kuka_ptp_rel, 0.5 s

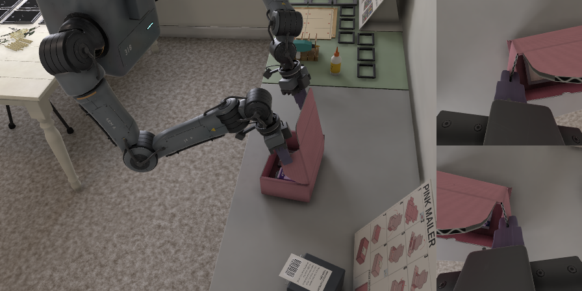R joints 16 0 -23 101 10 -96 -11, 547 -92 188, 35 6 -93, 39 -91 9, 2. L joints 75 37 -90 99 -69 -29 125, 541 158 188, 35 -4 -93, -35 -93 -9, 2. Torso joints 609. Base. Camera 779 -989 1131, -32 65 -68, 93 35 -10

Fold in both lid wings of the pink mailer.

R: PTP_REL {A1 -0.51, A2 14.06, A3 -22.12, A4 6.12, A5 16.35, A6 10.52, A7 32.41}
R: GRIP(0.1)
L: PTP_REL {A1 -5.97, A2 -1.45, A3 -2.38, A4 8.53, A5 2.19, A6 -20.86, A7 31.56}
L: GRIP(0.2)
